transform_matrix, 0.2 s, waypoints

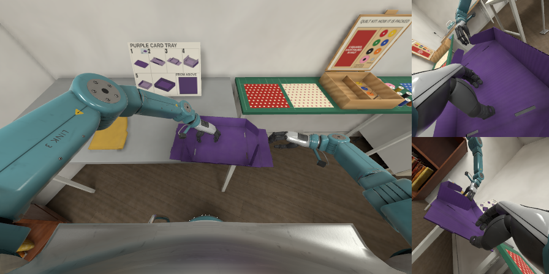R 478 -329 38, 23 53 -82, 33 75 58, 27, tips 15 25 124, 21 67 125, 4 67 125. L 508 -9 24, 0 0 -100, -8 100 0, 62, tips 16 -8 124, 21 -85 125, 4 -86 125. Base. Head 0 55. Camera 125 0 601, 57 0 -82, 0 -100 0
right matrix: -0.918 0.325 0.227 0.478 0.397 0.749 0.531 -0.329 0.003 0.578 -0.816 0.038; gripper: 0.027; thumb: 0.015 0.025 0.124; index: 0.021 0.067 0.125; middle: 0.004 0.067 0.125
left matrix: -0.997 -0.079 0.002 0.508 -0.079 0.997 0.000 -0.009 -0.002 0.000 -1.000 0.024; gripper: 0.062; thumb: 0.016 -0.008 0.124; index: 0.021 -0.085 0.125; middle: 0.004 -0.086 0.125
base: 0.000 0.000 0.000
head: 0.000 0.961

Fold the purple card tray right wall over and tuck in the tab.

right matrix: -0.919 0.327 0.222 0.477 0.395 0.755 0.524 -0.328 0.003 0.569 -0.822 0.022; thumb: 0.015 0.026 0.124; middle: 0.004 0.068 0.125
left matrix: -0.997 -0.080 0.004 0.508 -0.080 0.997 0.000 -0.009 -0.004 -0.001 -1.000 0.017; middle: 0.004 -0.085 0.125
